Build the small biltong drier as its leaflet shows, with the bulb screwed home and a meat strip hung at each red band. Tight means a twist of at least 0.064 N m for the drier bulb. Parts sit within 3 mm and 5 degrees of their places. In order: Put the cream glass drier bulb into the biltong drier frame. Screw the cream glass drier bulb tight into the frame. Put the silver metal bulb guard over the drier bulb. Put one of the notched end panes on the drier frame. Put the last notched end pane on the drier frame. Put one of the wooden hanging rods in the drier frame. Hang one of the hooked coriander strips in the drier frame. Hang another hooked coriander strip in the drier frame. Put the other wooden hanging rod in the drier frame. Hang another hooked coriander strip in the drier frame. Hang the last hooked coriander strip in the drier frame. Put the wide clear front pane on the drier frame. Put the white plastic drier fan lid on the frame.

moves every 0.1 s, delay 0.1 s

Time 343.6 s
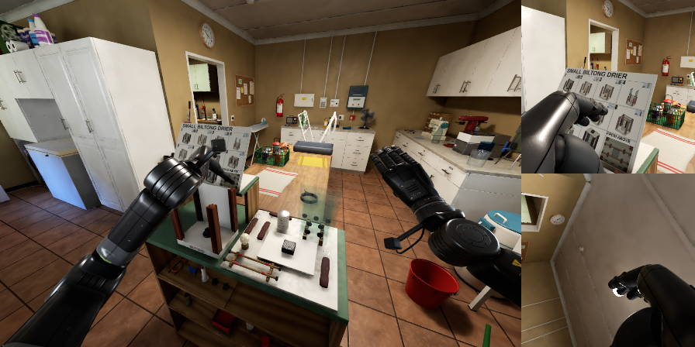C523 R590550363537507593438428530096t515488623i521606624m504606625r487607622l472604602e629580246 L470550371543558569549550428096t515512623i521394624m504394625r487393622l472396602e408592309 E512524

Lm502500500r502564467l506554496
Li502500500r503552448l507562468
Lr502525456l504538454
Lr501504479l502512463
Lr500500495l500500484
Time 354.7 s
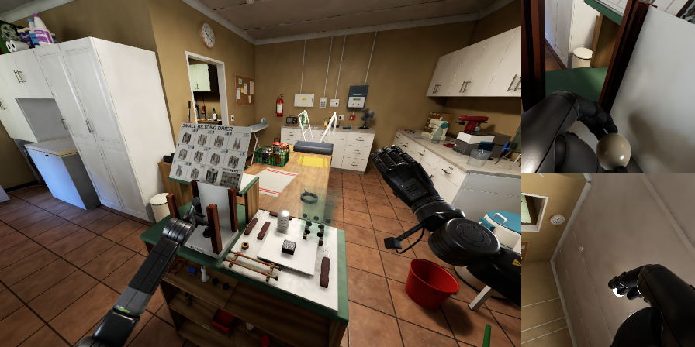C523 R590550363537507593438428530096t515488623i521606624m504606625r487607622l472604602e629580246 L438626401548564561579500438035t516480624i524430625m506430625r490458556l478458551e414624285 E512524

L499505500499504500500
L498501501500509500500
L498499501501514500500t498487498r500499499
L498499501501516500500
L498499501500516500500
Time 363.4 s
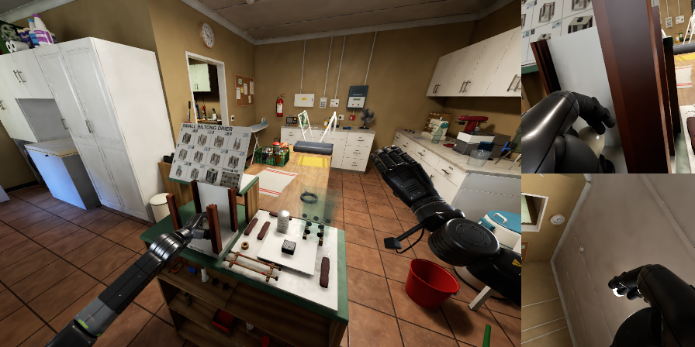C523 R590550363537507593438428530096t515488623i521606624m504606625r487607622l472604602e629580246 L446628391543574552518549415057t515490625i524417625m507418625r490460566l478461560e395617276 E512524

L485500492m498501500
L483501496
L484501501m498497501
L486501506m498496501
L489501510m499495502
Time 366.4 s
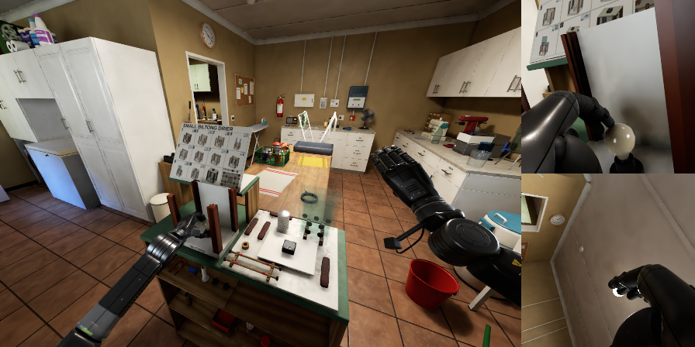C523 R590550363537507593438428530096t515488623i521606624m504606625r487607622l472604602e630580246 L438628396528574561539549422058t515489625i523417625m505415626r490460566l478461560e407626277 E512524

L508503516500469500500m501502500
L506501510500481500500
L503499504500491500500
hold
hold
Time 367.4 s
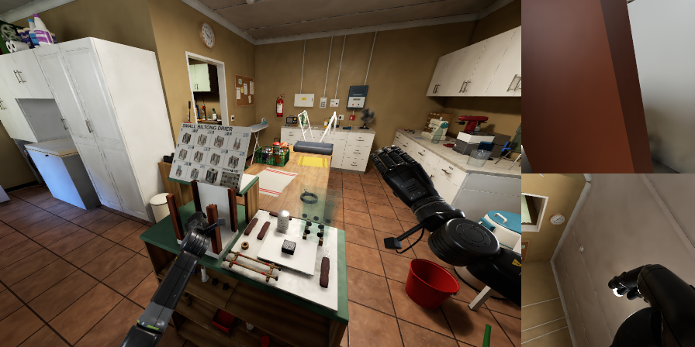C523 R590550363537507593438428530096t515488623i521606624m504606625r487607622l472604602e629580246 L439630401510574566560549436048t515485625i523422625m506422626r490460566l478461560e427632282 E512524

Lt500496500i500505500m500506500
Lt500496500i500505500m500505500
Lt500496500i500505500m500506500
Lt499496500i501500500m500506500
Lt499500500i500501500m500501500
Lt500495499i500503499m500502498r500500499l501500499
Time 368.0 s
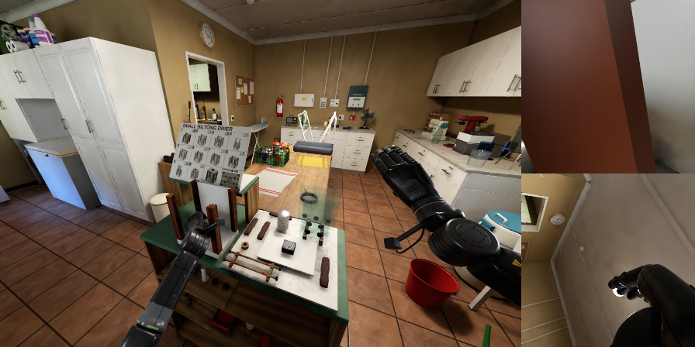C523 R590550363537507593438428530096t515488623i521606624m504606625r487607622l472604602e629580246 L439630401510574566560549436039t515481625i524426626m506428626r490460566l478461560e427632282 E512524

Lt501491498i499506499m500504498r500500497l501500497
Lt501493498i499504499
Lt500493499i499505499r500500497l501500497
Lr500500497l500500497
hold
Lr500500497l500500498
Lt501492499m500505499r500499497l501499498
Ll501499498
L499499499500505500500r500499498l500499498
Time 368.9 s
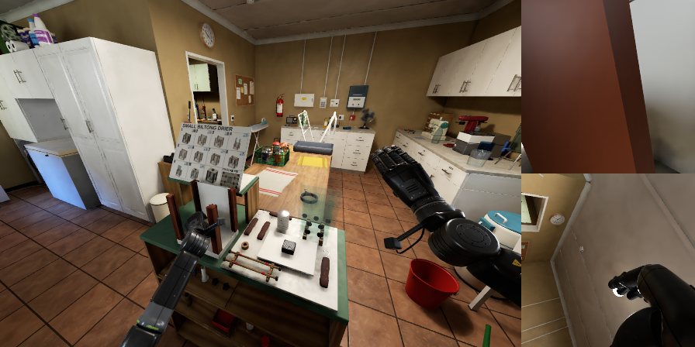C523 R590550363537507593438428530096t515488623i521606624m504606625r487607622l472604602e629580246 L439630401510574566560549436037t515480624i523427625m506429625r490460559l479460554e427632281 E512524

L498499499500510500500r500499498
L498499499500516500500l500499498
L498499500500518500500t500491498i500506499r500499499
L498499500500520500500r499499499l500499499
L498499500500520500500t500490498
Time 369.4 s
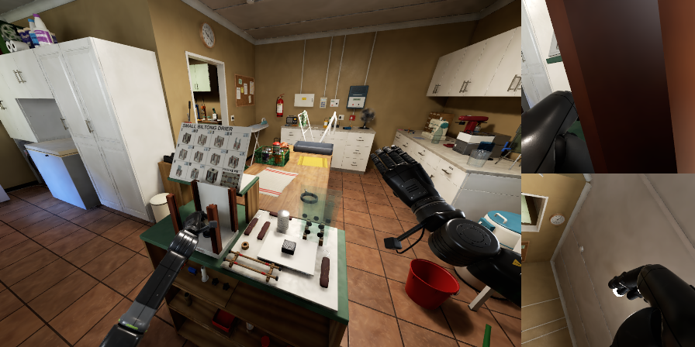C523 R590550363537507593438428530096t515488623i521606624m504606625r487607622l472604602e629580246 L439630401525575562543549424037t516480624i524427625m506429625r490458557l479459551e414627281 E512524

L498499500500520500500r499499499
L498498500500520499500r500499499
L499498500500520499500
L500498500500520499500e458450512
L500498500500518500500
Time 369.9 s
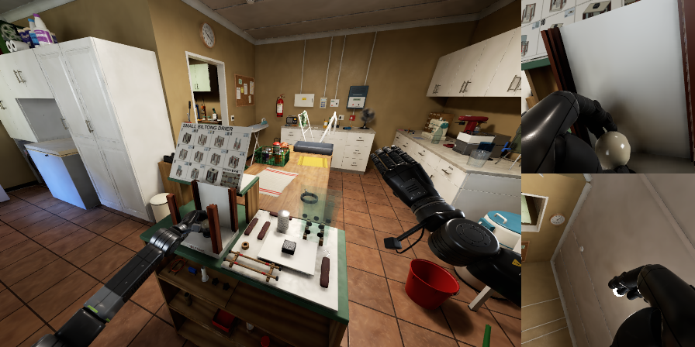C523 R590550363537507593438428530096t515488623i521606624m504606625r487607622l472604602e629580246 L439630402543574551517549414036t516480624i524428625m506429625r490457556l478458551e394611283 E512524

L498498499500515500500
L497498499500509500500
L497498498
Lt496490499
hold
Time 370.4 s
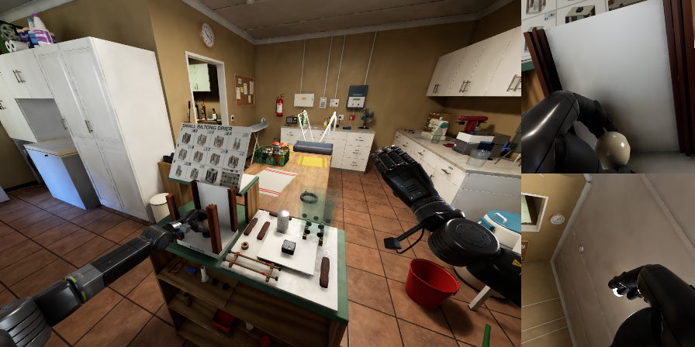C524 R590550363537507593438428530096t515488623i521606624m504606625r487607622l472604602e629580246 L438630402550574545505549413036t518480625i524428625m506430625r490457556l478458551e386597287 E512524

hold
Lt497494499i499503500m500502499
Lt500500499i500501500m500501500
Lt500501500i500499500m500499500
Lt500502500i500499500m500499500
Lt500502500i500498500m500498500
Lt500502500i500498500m500497500
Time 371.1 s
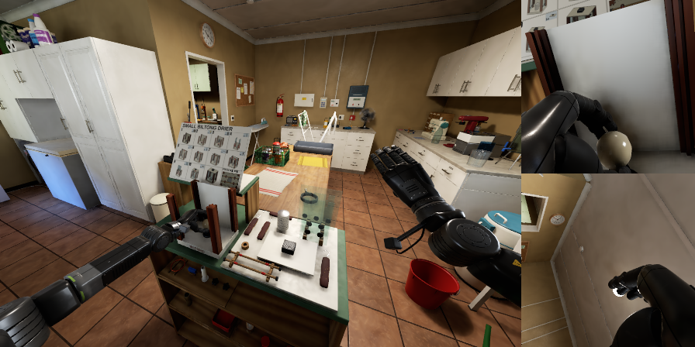C524 R590550363537507593438428530096t515488623i521606624m504606625r487607622l472604602e629580246 L438630402550574545505549413040t518482625i524426625m506428626r490457556l478458551e386597287 E512524

L501499499t499507500i500492500m500491500r500502502l500501501
Lt498512500i499487500m500486500r500502506l501502505
Lt498516500i499484500m500483500r500500505l500501504
Lt498511500m500487500r500500503l500501503
Lr500500502l501502503
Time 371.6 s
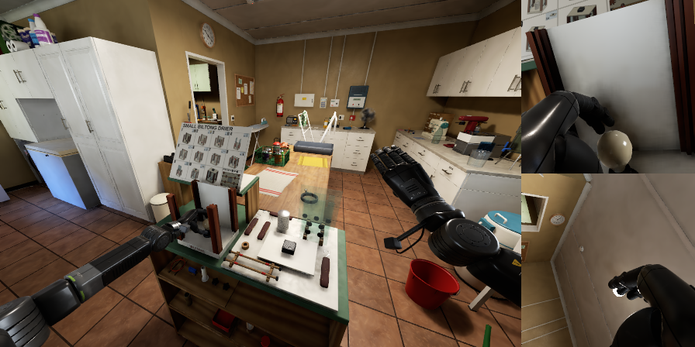C523 R590550363537507593438428530096t515488623i521606624m504606625r487607622l472604602e629580246 L438630402550574545505549413065t517494625i524413626m506414626r490459561l478460555e386596287 E512524

Lr500500502l501502503
Lr500500502
Lr500500502
L503496497500499500500r500500502l500499501
L502489495500494500500r500500502
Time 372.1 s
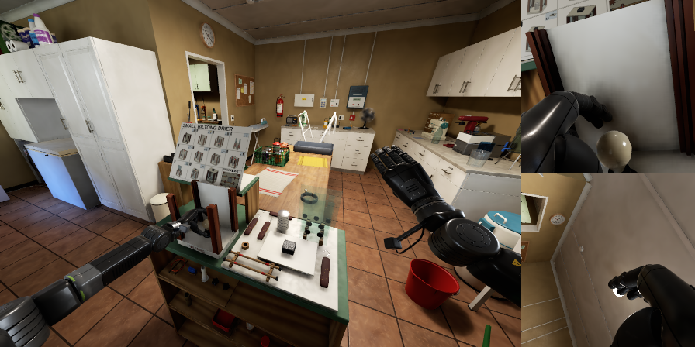C523 R590550363537507593438428530096t515488623i521606624m504606625r487607622l472604602e629580246 L439629401550574545505549413077t515499625i523407626m506407626r490459564l479462558e386597287 E512524

L500481492500488500500l500499501
L496474490500482500500r500501501
L494469488500481500500
L493463487500484499500e508516492
L492457486500489499500e498500497
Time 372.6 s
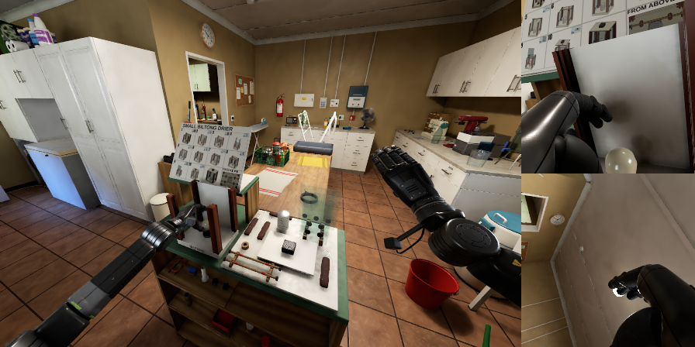C523 R590550363537507593438428530096t515488623i521606624m504606625r487607622l472604602e629580246 L437618397538574555526549416077t515499625i523407626m506407626r490460566l479461559e392612281 E512524

L493451483500494500500e488487499
L493445480500497500500e483480500
L495442478500498500500e483477502
L498441476499497499500e486477504
L504442475499496498500e493480509
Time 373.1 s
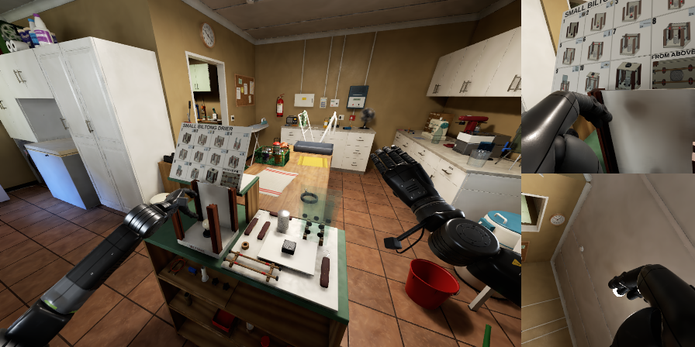C523 R590550363537507593438428530096t515488623i521606624m504606625r487607622l472604602e629580246 L434596390535574558532548419077t515499625i523407626m506407626r490460566l479461559e387606280 E512524

L511444475498494497500e500483516
L522453478498492497500
L534465482497491496500
L547481490496491495500
L556494497495492495500
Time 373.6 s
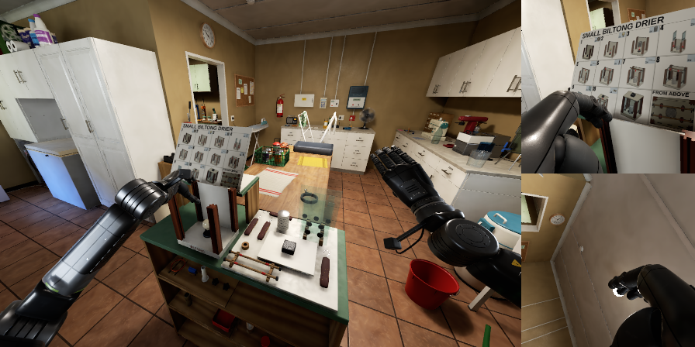C523 R590550363537507593438428530096t515488623i521606624m504606625r487607622l472604602e629580246 L445574380532574559546543422077t515499625i523407626m506406626r490460566l479461559e394600294 E512524

L559506505495494496500
L559514510496495496500
L556519515496497495500e547507523
L554521517496499494500
L551522519496501494500
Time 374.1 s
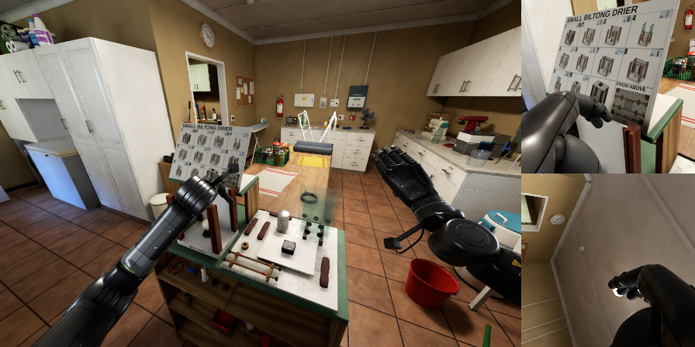C524 R590550363537507593438428530096t515488623i521606624m504606625r487607622l472604602e629580246 L472580385533576556554533423077t515499625i523407626m506406626r490460566l479461559e417603307 E512524

L550524521497502494500
L547526523497503493500
L546528525497504492500
L544530527497505490500
L541532528498506488500e527505500
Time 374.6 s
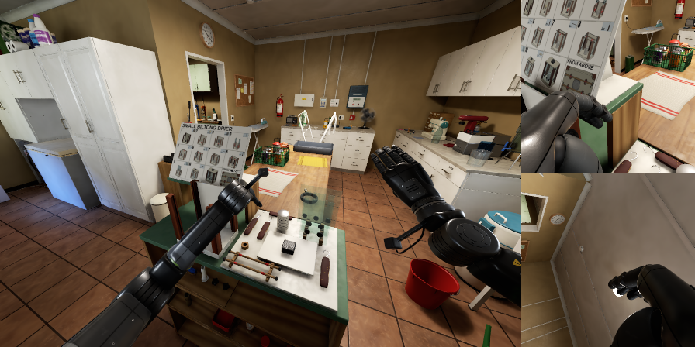C524 R590550363537507593438428530096t515488623i521606624m504606625r487607622l472604602e629580246 L496593396545575549553522418077t515499625i523407626m506406626r490460566l479461559e435606310 E512524

L537535529498507485500e522506498
L532539529498507483500e519507497
L526544529499506480500e514508496
L519546526499505480500e510507495
L511540519500504483500
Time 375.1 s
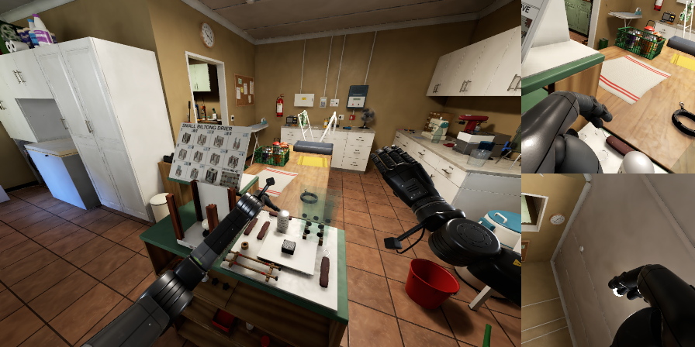C524 R590550363537507593438428530096t515488623i521606624m504606625r487607622l472604602e629580246 L512612410568561541548505412077t515499625i523407626m506406626r490460566l479461559e444609309 E512524

L506529512500502488500
L501515506
L499505502500500497500
hold
hold
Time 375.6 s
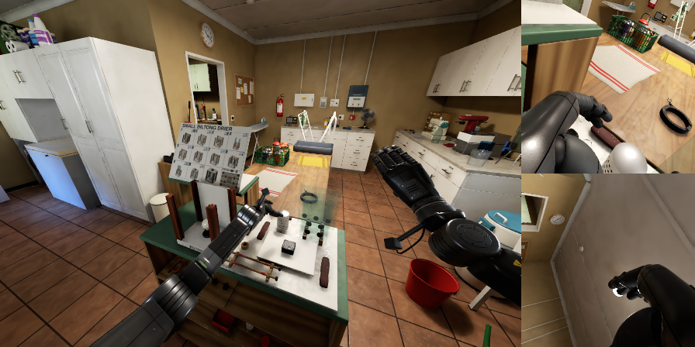C524 R590550363537507593438428530096t515488623i521606624m504606625r487607622l472604602e629580245 L515619413575553539546500411077t515499625i523407626m506406626r490460566l479461559e446610308 E512524

hold
L498499499
L499500499
L504505502
L509511504
L514516507501499500500
L515518508
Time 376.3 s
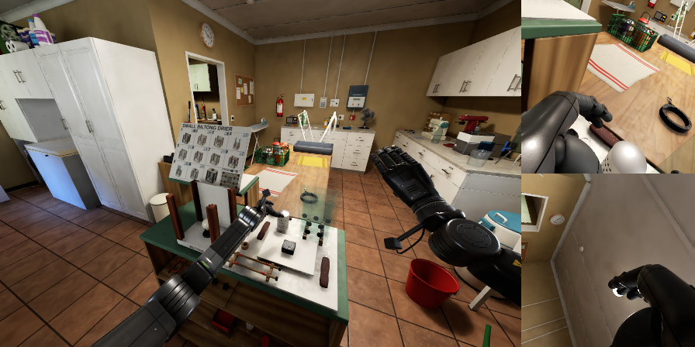C524 R590550363537507593438428530096t515488623i521606624m504606625r487607622l472604602e629580246 L517622414575553539546499411077t515499625i523407626m506406626r490460566l479461559e450610308 E512524

L515517507
L512514506
L510512505
L508509504
L505504502
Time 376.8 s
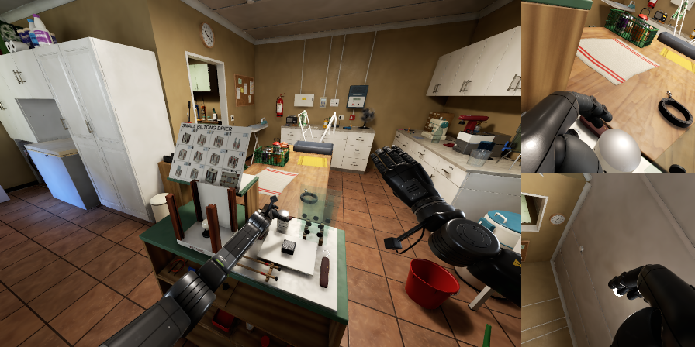C524 R590550363537507593438428530096t515488623i521606624m504606625r487607622l472604602e629580246 L523630418575553540547500412077t515499625i523407626m506406626r490460566l479461559e459607309 E512524

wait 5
L498499499
hold
hold
hold
Lt500499500i500502500m500503500
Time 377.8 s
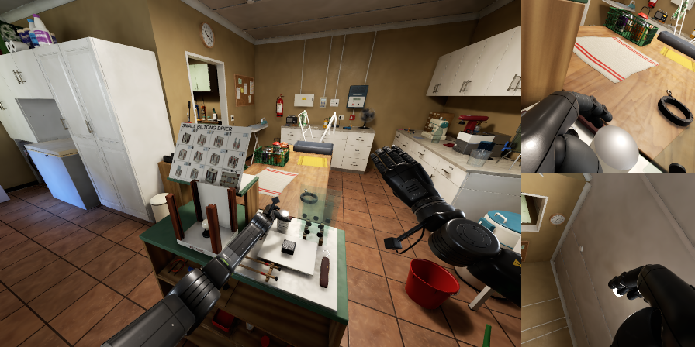C524 R590550363537507593438428530096t515488623i521606624m504606625r487607622l472604602e629580246 L524631418575553540547500412077t515499625i523408626m506407626r490460566l479461559e460606309 E512524

Lt500497500i500504500m500504500
Lm500504500
Lt500497500i500504500m500505500
Lt500497500i500504500m500505500
Li500504500m500505500
Lt499497500i500504500m500505500
